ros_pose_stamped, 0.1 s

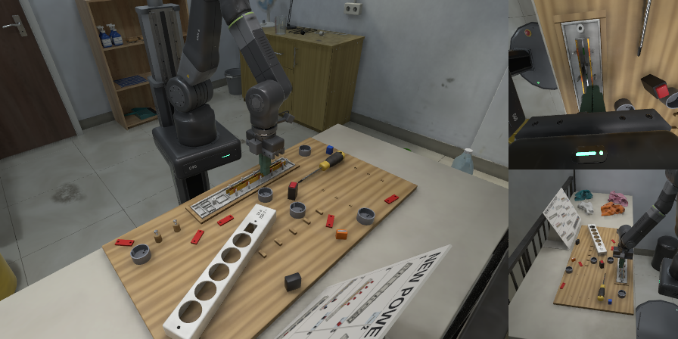R 408 77 46, 0 0 -100, 99 17 0, 1. Base. Camera 1012 -306 556, -71 41 -58, 52 86 -3
pose: {position: {x: 0.4078, y: 0.0766, z: 0.0459}, orientation: {x: 0.645, y: 0.764, z: 0.000, w: 0.001}}
gripper: {position: 0.0007}
base: {forward: 0.0000, left: 0.0000, turn_left: 0.000}

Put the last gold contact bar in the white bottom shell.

pose: {position: {x: 0.4084, y: 0.0770, z: 0.0435}, orientation: {x: 0.645, y: 0.764, z: 0.000, w: 0.001}}
gripper: {position: 0.0005}
base: {forward: -0.0001, left: 0.0001, turn_left: 0.000}
